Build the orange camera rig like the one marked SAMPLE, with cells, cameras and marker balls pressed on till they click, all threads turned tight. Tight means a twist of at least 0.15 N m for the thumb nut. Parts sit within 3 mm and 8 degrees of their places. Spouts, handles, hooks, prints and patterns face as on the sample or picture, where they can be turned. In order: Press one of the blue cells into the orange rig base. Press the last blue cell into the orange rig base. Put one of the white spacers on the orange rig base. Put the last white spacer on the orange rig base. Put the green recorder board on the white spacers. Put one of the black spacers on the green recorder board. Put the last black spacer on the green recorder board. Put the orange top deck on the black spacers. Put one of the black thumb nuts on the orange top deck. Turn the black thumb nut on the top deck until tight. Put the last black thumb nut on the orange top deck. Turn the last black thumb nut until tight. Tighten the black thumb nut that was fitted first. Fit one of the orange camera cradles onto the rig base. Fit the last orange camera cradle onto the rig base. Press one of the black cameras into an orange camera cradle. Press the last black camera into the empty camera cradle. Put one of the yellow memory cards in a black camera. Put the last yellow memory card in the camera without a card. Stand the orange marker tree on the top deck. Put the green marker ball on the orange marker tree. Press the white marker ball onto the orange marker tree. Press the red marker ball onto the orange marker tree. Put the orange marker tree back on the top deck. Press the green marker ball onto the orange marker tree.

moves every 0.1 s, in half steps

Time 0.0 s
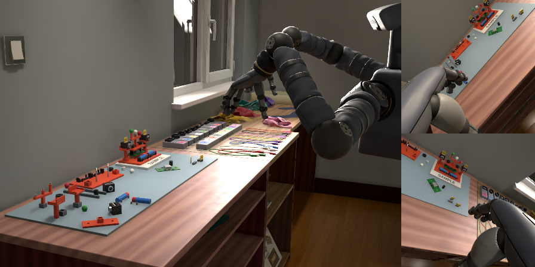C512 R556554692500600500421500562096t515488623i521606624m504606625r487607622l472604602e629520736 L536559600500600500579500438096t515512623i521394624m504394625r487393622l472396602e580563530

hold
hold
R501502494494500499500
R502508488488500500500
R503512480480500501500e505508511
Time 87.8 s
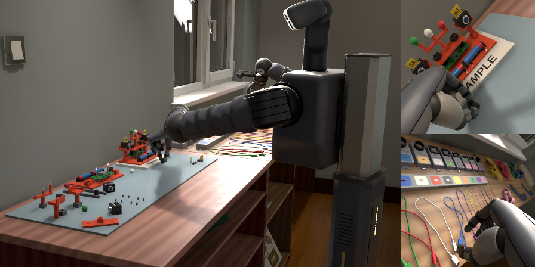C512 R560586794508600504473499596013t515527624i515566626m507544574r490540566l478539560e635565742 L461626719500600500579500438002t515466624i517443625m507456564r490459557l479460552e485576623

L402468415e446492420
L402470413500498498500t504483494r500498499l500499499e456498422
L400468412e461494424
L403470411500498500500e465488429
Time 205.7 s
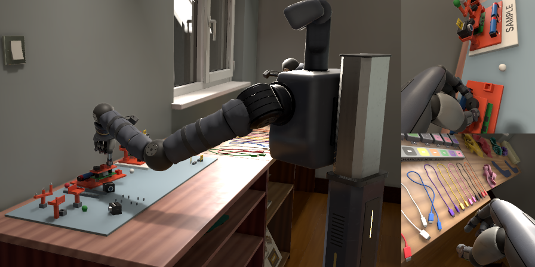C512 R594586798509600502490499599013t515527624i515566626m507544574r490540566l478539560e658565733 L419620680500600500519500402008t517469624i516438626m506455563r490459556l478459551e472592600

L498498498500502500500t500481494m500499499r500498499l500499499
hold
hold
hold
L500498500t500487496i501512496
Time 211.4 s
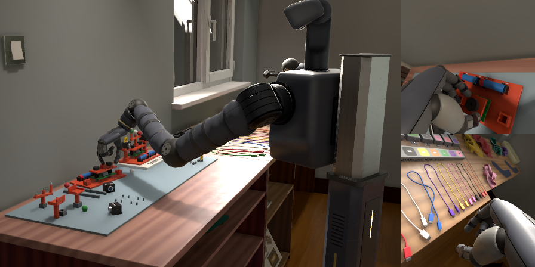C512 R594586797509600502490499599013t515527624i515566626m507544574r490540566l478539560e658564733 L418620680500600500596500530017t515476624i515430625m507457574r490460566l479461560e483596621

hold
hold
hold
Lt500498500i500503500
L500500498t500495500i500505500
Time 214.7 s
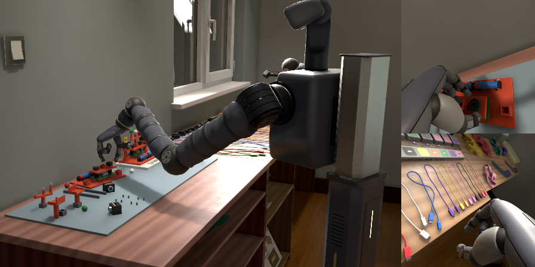C512 R594586798509600502490499599013t515527624i515566626m507544574r490540566l478539560e658565733 L419617680501600501600499508018t516476624i515430625m506457573r490460564l478460558e484599619

L500516500498452502500r500500502e502478531
L499514496l500501501
L500510498498498500500
hold
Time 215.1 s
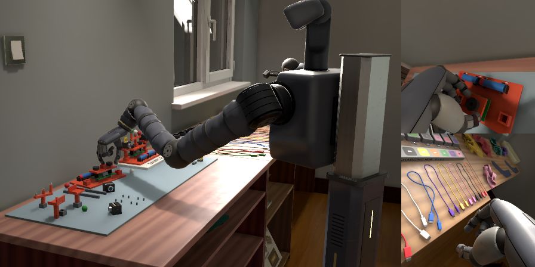C512 R594586797509600502490499599013t515527624i515566626m507544574r490540566l478539560e658564733 L419620680500600500596500529018t516476624i515430625m506457573r490460566l479461559e485597622

hold
hold
hold
Lt500496500i500503500
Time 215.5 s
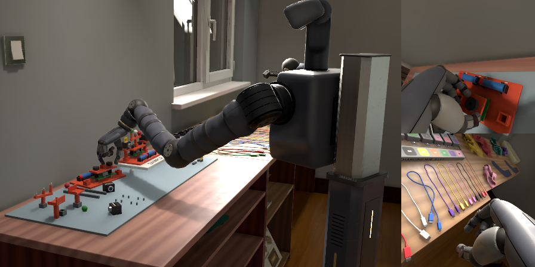C512 R594586798509600502490499599013t515527624i515566626m507544574r490540566l478539560e658564733 L419620680500600500596500529018t516476624i515430625m506457573r490460566l478461560e485596623

Lt500495500i500504500
hold
L500500500500508500500t500495500i500504500
L500500498500550500500i500504500
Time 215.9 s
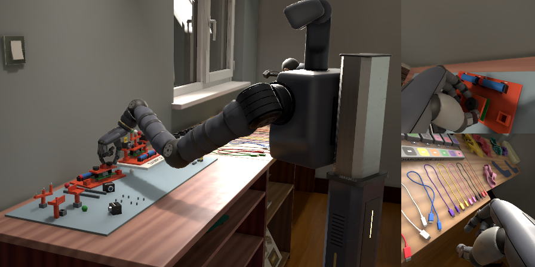C512 R594586798509600502490499599013t515527624i515566626m507544574r490540566l478539560e658564733 L419620680500600500596500527011t516471624i515433625m506457573r490460566l478461560e485597622

L502500498500594498500t499496500i500504500
L501500496500616498500t499500500i499500500
L499500496502622500500t500494498i501507498l501500499
L499500496502620500500t500487496i502514496m500500497r500500497l501500497
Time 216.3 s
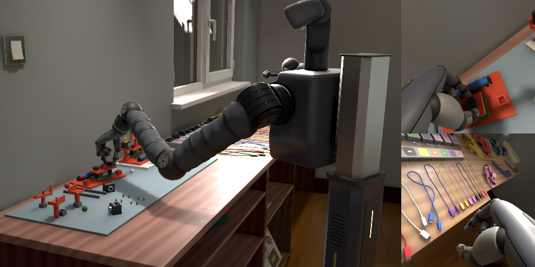C512 R594586797509600502490499599013t515527624i515566626m507544574r490540566l478539560e658564733 L419620680501600499593499463009t516469625i515434626m506457574r490460566l478461560e481602606

L498500498502618500500t501482494i503519494
L498500500502616500500m500500497r500500497
L498500502502612498500t501483494m500500497r500500497l501499497e459440503
L498498502502578498500m500500497
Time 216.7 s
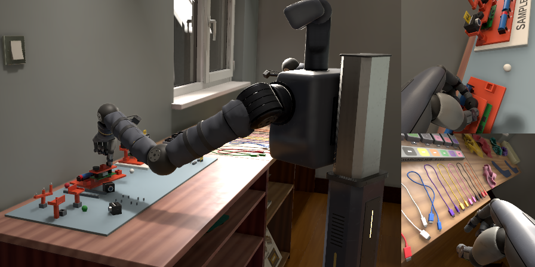C512 R594586797509600502490499599013t515527624i515566626m507544574r490540566l478539560e658565733 L419620680500600499523499403007t515468624i515436625m506457570r490460562l479461556e473594601

L498498502502534500500m500500497r500500497e483472504
Lt501482494m500500497r500500497l500500498
hold
Lt501483494i502515495m500500498l500500498
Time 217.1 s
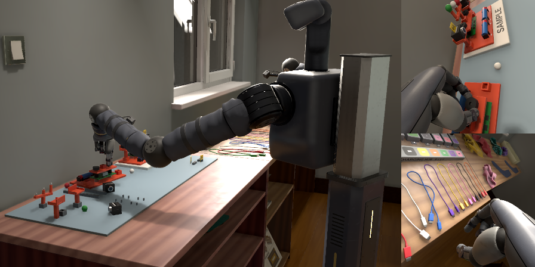C512 R594586797509600502490499599013t515527624i515566626m507544574r490540566l478539560e658565733 L418620680500600500508500400007t516468624i515437625m506457566r491460558l479460553e471590602

Lt500492498i501507498m500500499l501500500
L500498500t500501500i500499500m500500501r500500501l500500501
L500494500t500502500i500498500m500500502
L500490500t500503500i500497500l500500501
L502486500500468500500t500503500i500497500e518526504
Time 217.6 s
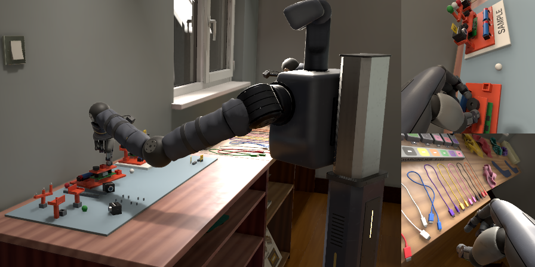C512 R594586798509600502490499599013t515527624i515566626m507544574r490540566l478539560e658565733 L418619680500600500511500401011t515472624i515434625m506457567r491460559l479460554e471590602

L504486499500422500500t500503500e538558505
L504490497500390500500t500504500i500498500m500500502r500500502l500500502e541560507
L502494498500380500500r499500503l501501503e536542521
L500498500500378500500i500499500m500500502r499500504
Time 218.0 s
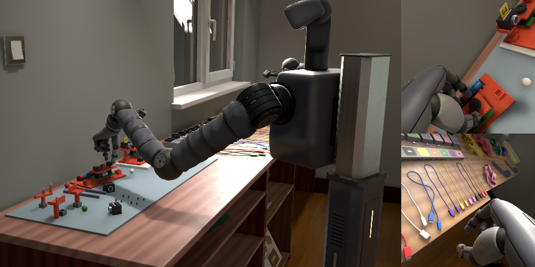C512 R594586797509600502490499599013t515527624i515566626m507544574r490540566l478539560e658564733 L419617680501600500578499437017t515475624i515431625m506457569r490460562l479461556e479600604

L500500502500378500500m500500502r500499503l500501502
L500502502498378502500m500500502r500499503l500500502
L499506504498378502500m500500502r500500502
L500510502498408502500m500500502r500500502e509464568
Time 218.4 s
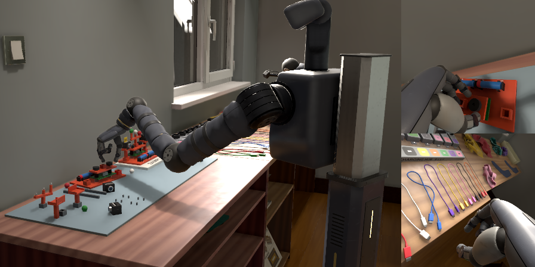C512 R594586798509600502490499599013t515527624i515566626m507544574r490540566l478539560e658564733 L419618680501600501598499518017t515476624i515431625m506457571r490460565l479461558e485599619

L500516500498456502500m500500502l500500501
L498514498498488500500m500500502l500500501
L500508498m500500502
Lm500499502
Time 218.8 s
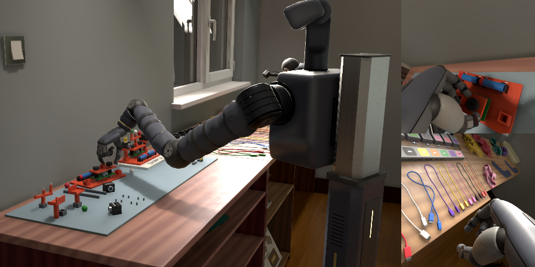C512 R594586797509600502490499599013t515527624i515566626m507544574r490540566l478539560e658565733 L419620680500600500596500529017t515476624i515431625m506457573r490460566l479461559e485597623

hold
Lt500499500
Lt500495500i500504500
L500500500
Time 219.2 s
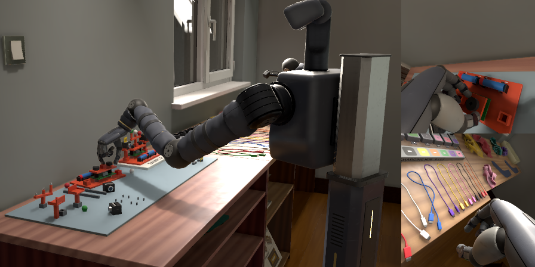C512 R594586798509600502490499599013t515527624i515566626m507544574r490540566l478539560e658565733 L419620680500600500596500529014t515473624i515432625m506456574r490460566l479461559e485597623

Lt500495500i500504500
L500500502t500496500i500504500
L500500500500530500500t500496500i500504500
L502500500500578500500t500500499i500501500
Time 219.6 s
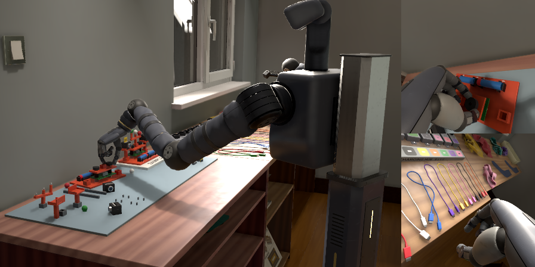C512 R594586798509600502490499599013t515527624i515566626m507544574r490540566l478539560e658565733 L419620680500600500599500513009t515470625i515435626m506456574r490460566l479461559e485598621

L502502496500610500500t501494498i501507498m500500499r500500499
L501502496502620500500t501487496i502514495m500500497r500500497l501500498e473518410
L500500498502620500500t501483495i503518494
L500500498500618500500m500500497r500500497l501499497
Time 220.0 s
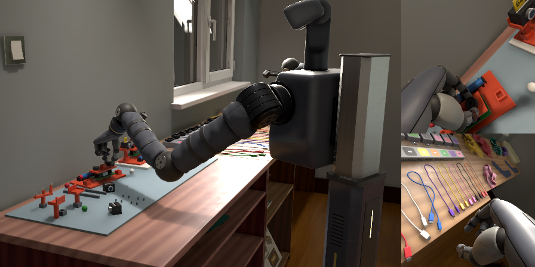C512 R593586797509600502490499599013t515527624i515566626m507544574r490540566l478539560e658565733 L419620680500600499574500433007t516468624i516436625m506456572r490460563l479461557e480602604

L498500498500616498500i503517494m500500497r500500497l501500497
L498500502502614498500m500500497
L498500502502594498500m500500497r500500497l500500498e466442510
L498498502502552498500m500500497r500500497l500500498
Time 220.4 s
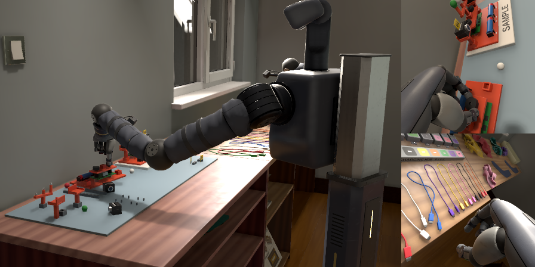C512 R594586797509600502490499599013t515527624i515566626m507544574r490540566l478539560e658564733 L418620680500600499515499401007t515468624i516437625m507456569r491460561l480461555e473592602

hold
Lt501483494i502516495m500500497r499499497l500499498
hold
Lt501490497i501510497r500500499
L502498502t500498500i500502500m500500501r501501501l500501501
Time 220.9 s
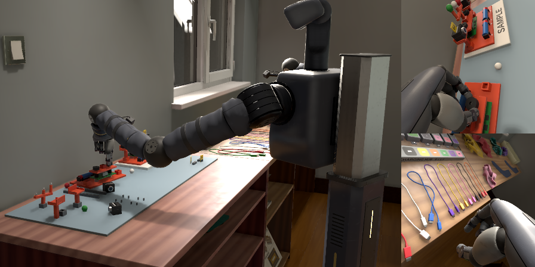C512 R594586797509600502490499599013t515527624i515566626m507544574r490540566l478539560e658564733 L418620680500600500508500400008t516469624i516436625m507456565r490460557l479460552e472590603

L502496502t500501500i500499500m500500502l500501501
L502492502t500502500i500497500r500500501
L502488502500484500500t500503500i500496500e506512499
L502486498500440500500i500497500e528548504
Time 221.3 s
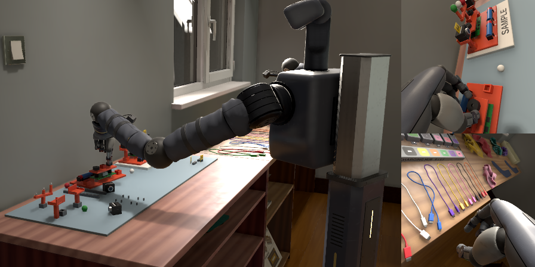C512 R594586798509600502490499599013t515527624i515566626m507544574r490540566l478539560e658565733 L418618681500600500518500402013t515472624i516433625m507456567r491460559l478461553e472591603

L502488496498402500500i500499500e542562505
L502492496500384500500t500503500m500500503r500500502l501500502e541550513
L502496500500378502500i500499500m500501505l501501503
L502502502500376502500t500503500i499499500m500500505r499499505l500500505
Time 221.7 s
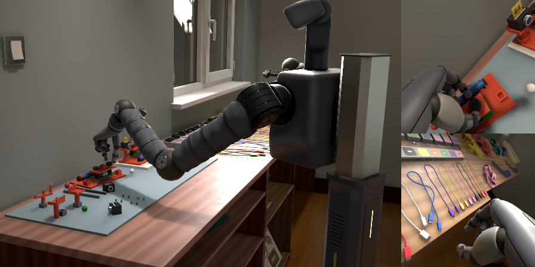C512 R594586797509600502490499599013t515527624i515566626m507544574r490540566l478539560e658564733 L419617680500600500585500448016t515475624i516432625m507457570r491460561l479461555e480601606

L500502502498378500500m500500502r499500504
L498504502498378500500i499499500m500500502r499499503
L498506502498392502500m500500502r500500502l500500502e512460578
L500514500498436502500r500500502
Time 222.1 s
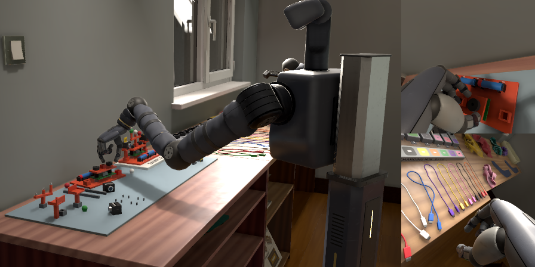C512 R594586798509600502490499599013t515527624i515566626m507544574r490540566l478539560e658564733 L419618681501600501598499519017t515476624i515430625m507457573r490459564l478461559e485598622

L498516498498478502500
hold
hold
hold
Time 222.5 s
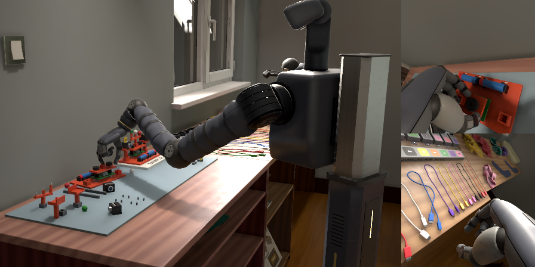C512 R594586797509600502490499599013t515527624i515566626m507544574r490540566l478539560e658565733 L418620680500600500596500529018t515476624i515430625m507457574r490460566l478461560e486597623

hold
hold
Lt500495500i500504500
L500500500
Li500505500
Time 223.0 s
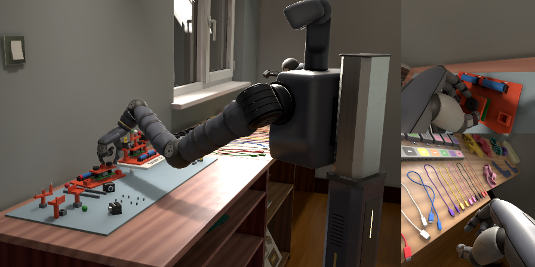C512 R594586798509600502490499599013t515527624i515566626m507544574r490540566l478539560e658565733 L418620680500600500596500529013t515473624i515433625m507457574r490460566l478461560e486597623

Lt499496500i500505500
Lt499496500i500505500
Lt500499500i500501500
Lt501493498i501508498m500500499r500500499l501500499
Lt502486495i503514495m500500497r500500497l501500497
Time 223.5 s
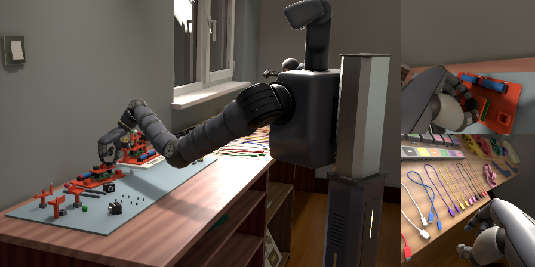C512 R594586798509600502490499599013t515527624i515566626m507544574r490540566l478539560e658565733 L418620680500600500596500528010t515471625i515435626m507456574r490460566l478461560e486597623

Lt502482494i503518494
Lm500500497r500500497
L502500500500512500500t502482495i502518494m500500497r500500497l501499497
L502500500500554500500m500500497
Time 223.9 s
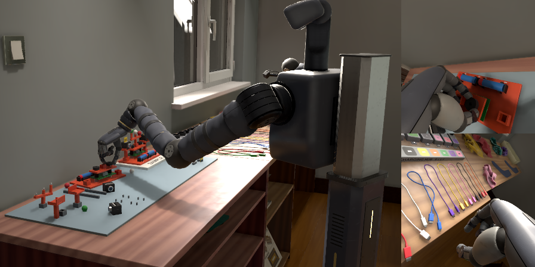C512 R594586798509600502490499599013t515527624i515566626m507544574r490540566l478539560e658565733 L418620680500600500597500525008t515469624i515437625m507456570r490460562l479461556e486597623

L502500498500594500500m500500497r500500497
L502502496500612500500m500500497r500499497l500500498
L501502496500614498500e470508419
L500502498500614498500t500484495m500500497r500499497l500500498
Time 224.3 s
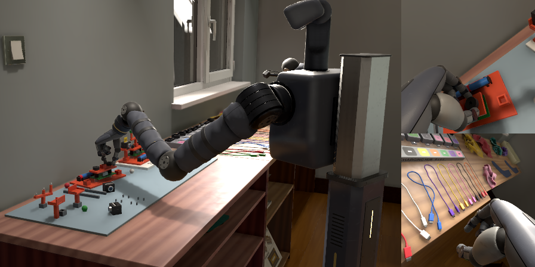C512 R594586797509600502490499599013t515527624i515566626m507544574r490540566l478539560e658565733 L419620680500600499588500453007t517468624i515436625m507456566r490459559l479460553e481602607

L498502498502614498500
L498502500502614498500
L498500500502600498500m500499498r500499499l500499499
L498500500502560500500
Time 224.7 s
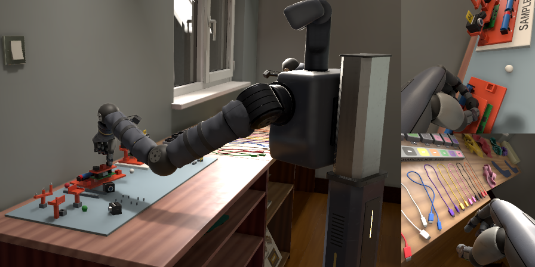C512 R594586797509600502490499599013t515527624i515566626m507544574r490540566l478539560e658565733 L418620680500600500527500404007t516468624i515436625m507456564r490459557l479460552e474595602

hold
Lt499483494r499499499l500499499
hold
hold
hold
